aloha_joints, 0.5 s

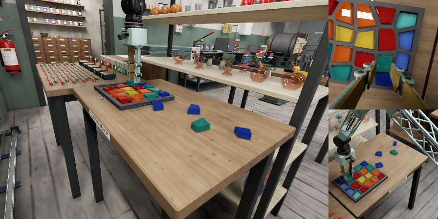R joints -14 50 98 -1 32 15, 822 188 867, 1 -1 -100, 0 100 -1, 41. Torso joints 165. Camera 384 -637 1073, 57 72 -38, 80 -60 6
[-0.237, 0.868, 1.712, -0.018, 0.559, 0.257, 0.23, 0.165]

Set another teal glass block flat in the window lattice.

[-0.235, 0.876, 1.714, 0.000, 0.548, 0.232, 0.19, 0.165]
